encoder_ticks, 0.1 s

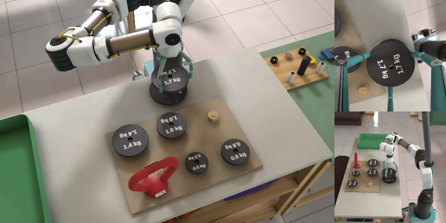R joints 110 52 -78 126 -77 102 125, 408 -144 102, 0 0 -100, -65 76 0, 136, tips 0 -73 199, 64 38 200, -65 38 200. Torso joints 177. Base. Camera 1212 -443 1112, -53 19 -82, 35 94 -1
3296,2636,1165,3479,1172,3204,3473,136,0,-73,199,64,38,200,-65,38,200,177,0,0,2048

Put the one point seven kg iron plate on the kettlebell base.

3287,2652,1164,3501,1168,3198,3478,121,0,-28,197,6,4,193,-6,3,192,178,0,0,2048
